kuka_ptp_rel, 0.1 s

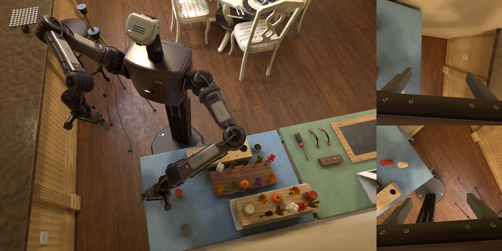R joints 160 35 -131 115 -75 50 156, 403 -185 577, 0 0 -100, 0 -100 0, 110. L joints 85 47 -94 92 -48 -5 -16, 618 135 332, 41 -37 -83, 41 -74 54, 110. Torso joints 912. Base. Camera 714 393 1486, -43 -17 -89, -31 95 -3

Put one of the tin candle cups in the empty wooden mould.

R: PTP_REL {A1 -0.08, A2 0.09, A3 0.01, A4 0.13, A5 0.08, A6 -0.14, A7 0.12}
L: PTP_REL {A1 -2.81, A2 0.69, A3 1.40, A4 -0.48, A5 1.46, A6 -2.18, A7 -6.82}
SET_torso({t1 1.0})
